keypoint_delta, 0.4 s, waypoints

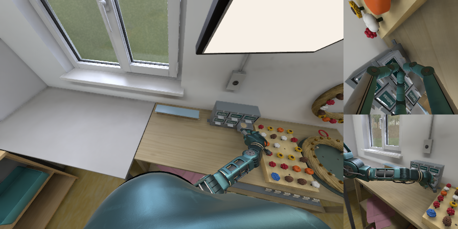R 475 670 385, 17 56 81, -90 42 -10, 13, tips 0 -14 153, 13 7 152, -13 7 152. Base. Camera 741, 0 78 62, 100 0 0

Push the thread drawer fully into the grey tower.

R507498527493503500501498500t500499500i500500500m500499500 B500500500
